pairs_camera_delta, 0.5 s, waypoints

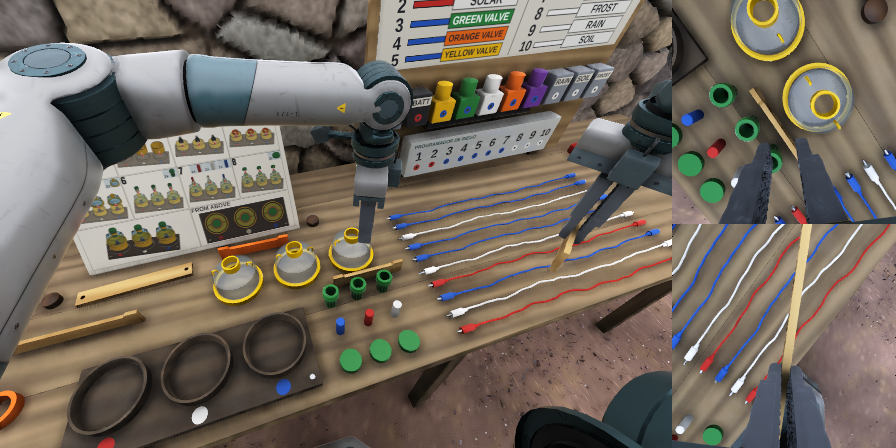R 385 13 468, 1 69 72, 73 49 -49, 7. L 57 13 565, 0 70 71, 14 -71 69, 24. Base. Head -14 46. Camera 571, 0 -69 -72

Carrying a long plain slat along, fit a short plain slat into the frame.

R: position x=+63 y=+9 z=-14 rotation rx=+0.2 ry=+4.3 rz=+5.8 grip=-6 | L: position x=+69 y=+48 z=+60 rotation rx=+0.4 ry=-16.9 rz=-17.7 | base forward=+0 left=+0 turn_left=+0.0
